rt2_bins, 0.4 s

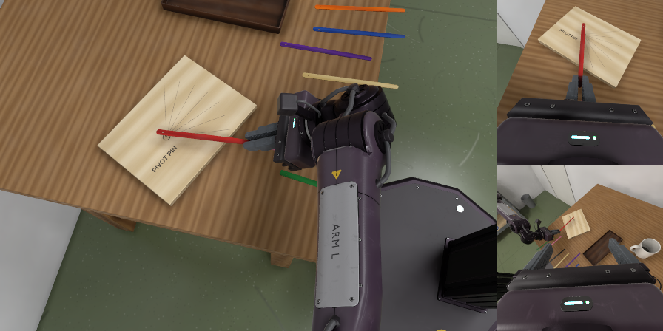R 488 -394 384, 40 70 -59, 79 -59 -16, 110. L 487 -5 48, 75 10 -66, 13 -99 0, 7. Camera 388 246 693, 14 -30 -94, -96 -28 -5

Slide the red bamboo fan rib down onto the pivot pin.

0 128 128 128 128 128 128 0 128 127 124 128 128 128 255
